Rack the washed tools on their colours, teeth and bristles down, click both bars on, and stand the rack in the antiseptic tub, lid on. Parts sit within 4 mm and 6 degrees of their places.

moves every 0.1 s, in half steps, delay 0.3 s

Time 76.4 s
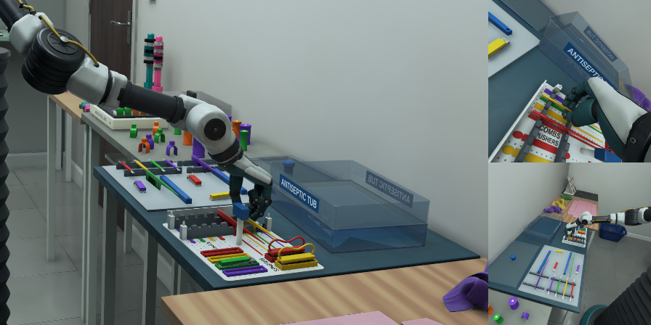C514 R511628651500600500590500544003t516537624i524554626m506555625r490540566l478540560e415551629

R496490501t501511496i498494498m499497498r500500497
R496482501m499496498r500500497l501500497
R496476501m499495498r500500497
R496470501m500495498r500500497l500500498
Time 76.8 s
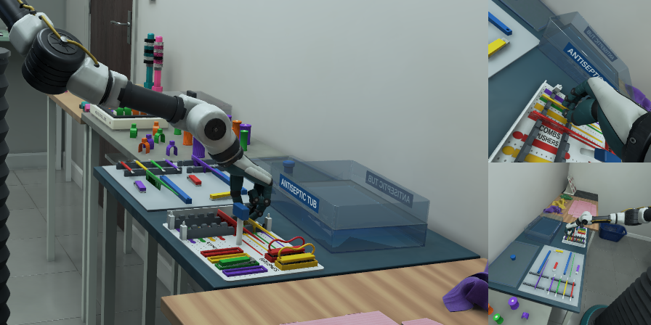C514 R511628651500600500590500543001t515538624i524553625m507554625r490540565l479540559e415551629

R493466498r500500497l500500498
R488470495i499493497m500496498r500500497l500500498
R481480493
R478490492i499494498r500501497l500501498
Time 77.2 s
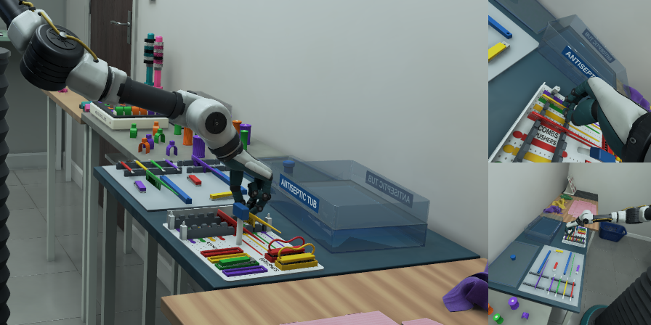C514 R511623651500600500590500543000t515538624i523553626m506553625r490540562l479540556e414547625

R482494494
R486496496
Rt502510497r499501499l500501498
hold
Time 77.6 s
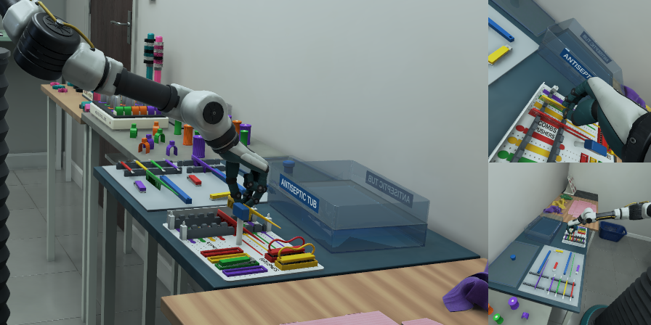C514 R508621649500600500590500544000t515538624i524553626m506554625r491540558l479540553e413542619

R497496503
Rr500501499
hold
hold
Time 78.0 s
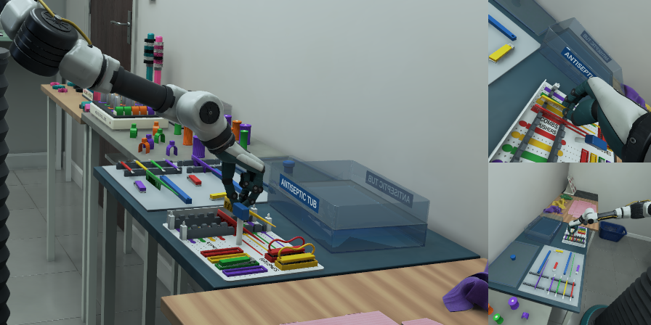C514 R506621649500600500590500544000t515538624i524553626m506554625r490541557l478542551e413541618

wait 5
R497502500503500497500
R497510500506502495500
R497520497506504495500
R499522498506504495500
R500520500505496496500
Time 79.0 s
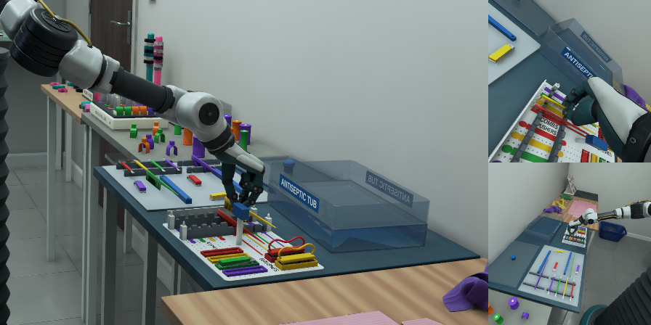C514 R507622649501600502590498543000t515538624i524553626m506554625r490542556l478542551e412542618

R498514504500490497500
R498506504499490498500
R497502503
hold
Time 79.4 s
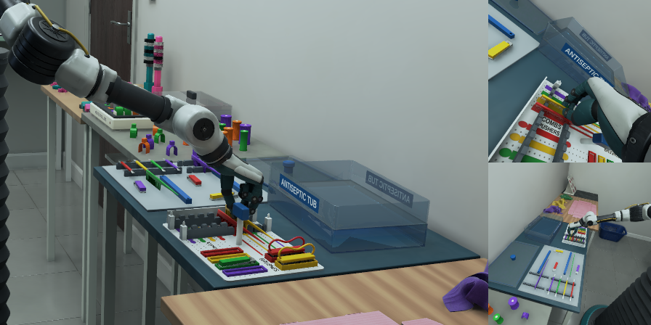C514 R507627648504600505589494545000t515538624i524553626m506553625r490542556l478542551e412546621

hold
hold
R496496501t501505499i499496499m500498499
R496498501t500499500i500499500m500499500
